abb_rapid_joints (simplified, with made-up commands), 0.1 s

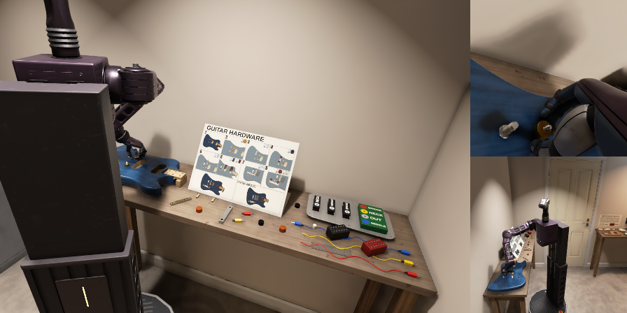R joints 82 5 -133 84 68 -81 161, 467 -72 65, 0 0 -100, 37 -93 0, 28, tips 12 19 104, 20 59 106, 5 60 106, -8 34 54, -18 33 48. Torso joints 838. Base. Camera -737 -281 657, 88 -20 -44, -19 -98 7
MoveAbsJ [81.7,5.1,-132.8,84.4,67.9,-80.6,160.8], v10, fine, tool0;
g_MoveTo 27.9;
Set_thumb [11.9,19.1,104.2];
Set_index [20.2,59.5,105.6];
Set_middle [4.8,59.6,105.6];
Set_ring [-8.2,33.6,54.3];
Set_little [-18.5,33.5,47.7];
Set_torso [838.3];
Set_base [0.0,0.0,0.0];

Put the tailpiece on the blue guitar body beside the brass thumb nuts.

MoveAbsJ [82.6,5.5,-132.4,85.5,68.2,-81.2,160.9], v50, fine, tool0;
g_MoveTo 28.0;
Set_thumb [12.1,19.2,104.2];
Set_index [20.1,60.1,105.6];
Set_middle [4.7,59.9,105.6];
Set_ring [-8.2,33.6,55.1];
Set_little [-17.5,32.5,50.5];
